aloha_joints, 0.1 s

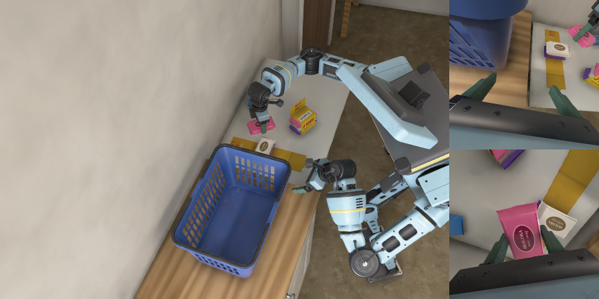R joints 105 53 -73 92 -97 98 32, 545 -341 105, 1 0 -100, -10 100 0, 63. L joints 88 22 -59 129 45 -94 48, 459 -2 167, 53 -42 -73, -62 -79 0, 110. Torso joints 412. Base. Camera 730 810 1566, 0 -59 -81, -98 17 -12
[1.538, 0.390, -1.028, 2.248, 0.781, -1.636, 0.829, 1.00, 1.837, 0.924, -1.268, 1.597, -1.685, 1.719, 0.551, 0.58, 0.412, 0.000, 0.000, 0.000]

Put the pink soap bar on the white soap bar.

[1.535, 0.391, -1.029, 2.249, 0.780, -1.633, 0.829, 1.00, 1.864, 0.854, -1.284, 1.605, -1.674, 1.733, 0.204, 0.49, 0.413, 0.000, 0.000, 0.000]
